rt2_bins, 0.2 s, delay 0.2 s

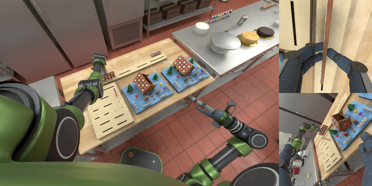R 417 -191 1247, 57 74 -36, 22 -56 -80, 126, tips 0 -75 146, 12 74 147, -12 74 147. L 684 500 944, -5 -6 -100, 71 70 -8, 1, tips 0 9 145, 12 -9 146, -12 -9 147. Base. Camera 100 19 1773, 49 13 -86, 26 -97 0

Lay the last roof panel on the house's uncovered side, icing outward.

0 128 128 128 128 128 128 0 128 128 128 128 128 128 128 128 128 127 128 138 128 128 128 255 128 128 128 128 128 128 128 128 128 128 128 128
